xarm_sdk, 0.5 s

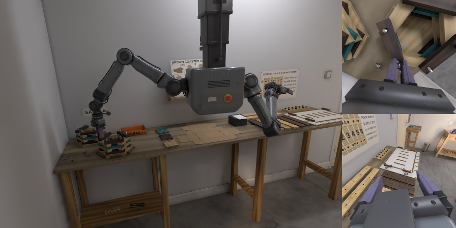R 258 -692 277, 36 -86 -36, -85 -46 25, 94. L 123 735 122, 0 0 -100, -81 -59 0, 15. Base. Camera -1219 447 620, 95 -14 -28, -15 -99 -5
right.set_servo_cartesian([258.2, -692.3, 276.5, 145.2, -64.0, -29.5])
right.set_gripper_position(850)
left.set_servo_cartesian([122.6, 735.2, 121.7, -179.9, -0.2, -54.1])
left.set_gripper_position(132)
base.move(0.0, 0.0, 0.0)

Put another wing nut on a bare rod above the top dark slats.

right.set_servo_cartesian([257.8, -692.3, 276.5, 145.2, -64.0, -29.5])
left.set_servo_cartesian([121.4, 735.1, 122.2, -179.8, -0.2, -55.0])
left.set_gripper_position(304)
base.move(0.0, -0.1, 0.0)
